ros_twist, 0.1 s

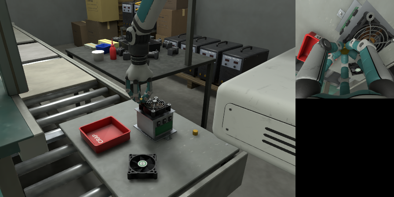R 678 -100 144, 0 0 -100, -92 39 0, 16, tips 0 -16 146, 16 -5 147, 9 13 146, -9 12 147, -15 -5 147. Base. Camera 28 452 566, 66 -60 -44, -68 -73 -1

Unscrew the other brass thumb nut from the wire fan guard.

twist: {linear: {x: -0.004, y: 0.001, z: 0.002}, angular: {x: 0.00, y: 0.00, z: -0.23}}
gripper: {position: 0.016}
thumb: {thumb_x: 0.000, thumb_y: -0.016, thumb_z: 0.005}
index: {index_x: 0.021, index_y: -0.005, index_z: 0.005}
middle: {middle_x: 0.006, middle_y: 0.020, middle_z: 0.005}
ring: {ring_x: -0.015, ring_y: 0.015, ring_z: 0.005}
little: {little_x: -0.020, little_y: -0.005, little_z: 0.005}
cmd_vel: {linear: {x: 0.000, y: 0.000}, angular: {z: 0.00}}
